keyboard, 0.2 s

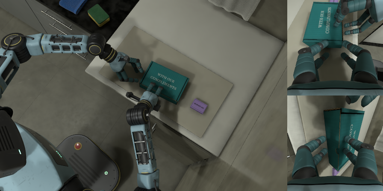R 50 1172 366, 32 71 63, 32 -71 63, 42, tips 18 -29 131, 19 29 132, -19 29 131, -19 -29 131. L -32 1153 438, 69 65 -34, -44 0 -90, 31, tips 18 24 131, 19 -24 131, -19 -24 132, -19 24 131. Base. Camera 2045, 0 96 29, 100 0 0

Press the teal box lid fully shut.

R> a3 r20 s4 z30 thumb 0 -9 0 index 0 12 -1 middle 0 12 0 ring 0 -10 0 L> a16 r12 w3 z37 thumb 0 14 0 index 0 -14 0 middle 0 -15 0 ring 0 14 0
